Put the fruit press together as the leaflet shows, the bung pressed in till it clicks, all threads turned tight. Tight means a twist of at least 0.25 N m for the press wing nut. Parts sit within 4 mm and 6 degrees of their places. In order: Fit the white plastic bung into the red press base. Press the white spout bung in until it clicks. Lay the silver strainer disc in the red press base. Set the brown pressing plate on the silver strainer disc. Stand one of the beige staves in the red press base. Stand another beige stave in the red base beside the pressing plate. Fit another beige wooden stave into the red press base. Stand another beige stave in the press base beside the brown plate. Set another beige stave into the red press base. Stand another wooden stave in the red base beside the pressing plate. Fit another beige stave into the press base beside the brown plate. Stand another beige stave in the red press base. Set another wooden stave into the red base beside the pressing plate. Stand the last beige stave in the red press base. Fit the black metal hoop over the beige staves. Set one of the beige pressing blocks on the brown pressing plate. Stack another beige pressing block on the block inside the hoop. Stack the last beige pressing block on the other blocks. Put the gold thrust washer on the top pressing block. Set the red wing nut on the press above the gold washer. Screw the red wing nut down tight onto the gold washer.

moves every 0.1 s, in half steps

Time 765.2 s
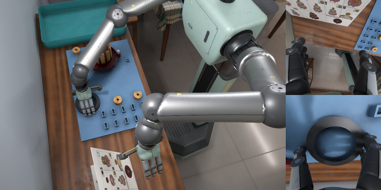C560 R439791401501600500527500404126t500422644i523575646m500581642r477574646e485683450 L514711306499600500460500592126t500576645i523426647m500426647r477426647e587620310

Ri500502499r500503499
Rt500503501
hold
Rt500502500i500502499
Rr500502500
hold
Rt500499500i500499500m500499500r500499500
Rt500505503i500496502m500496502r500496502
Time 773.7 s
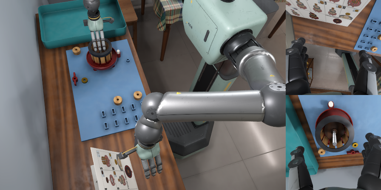C560 R453746477501600501520501402126t500417641i523582642m500581642r477581642e489650535 L514711307499600500460500592126t500576645i523426647m500426647r477426647e587620310

Rt500505503i500515492m500495503r500512493
Rt500506504i500518489m500494504r500517490
Rt500505503i500513491m500495503r500512493
Ri500507494r500507495
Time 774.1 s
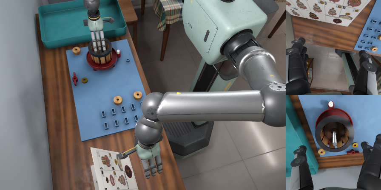C560 R453746477501600501520501402126t500422644i523600631m500576646r477599632e489650535 L514711307499600500460500592126t500576645i523426647m500426647r477426647e587620310

Rt500502501r500504497
Ri500503497
Rt500502500i500503497m500499500
R511490489500494500500t500505500m500495500
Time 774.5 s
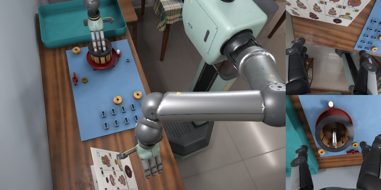C560 R453746477501600501521501402126t500425645i523599632m500573647r477601630e489650535 L514711307499600500460500592126t500576645i523426647m500426647r477426647e587620310

R526478474500488500500t500508500m500492500
R542482454498480499500t500509500m500491500
R557498437498472499500t500510500m500490500e482490466
R563512428498468499500t500509500m500490500e476494458
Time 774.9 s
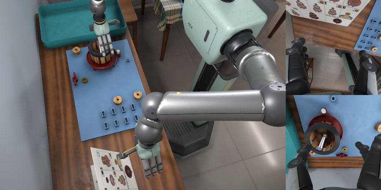C560 R463744466501600500537500407107t500436646i523599633m500561647r477601631e487648531 L514711307499600500460500592126t500576645i523426647m500426647r477426647e587620310

R563514428498470499500t500508499m500489499e475492454
R563518430496470499500t500506499m500489499
R563520430496468499500t500506500m500489500
R562524432496468499500t500507500m500489501
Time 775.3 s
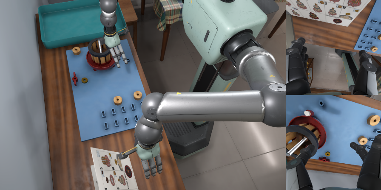C560 R476749450502600499558498418087t500444645i523599633m500548646r477601631e481648520 L514711306499600500460500592126t500576645i523426647m500426647r477426647e587620310

R562530432497470497500t500508500m500489501
R560536434499472498500t500509500m500495500e474514422
R557540435498472499500t500509500m500496500e477516417
R554544438496472499500t500509500e482524422
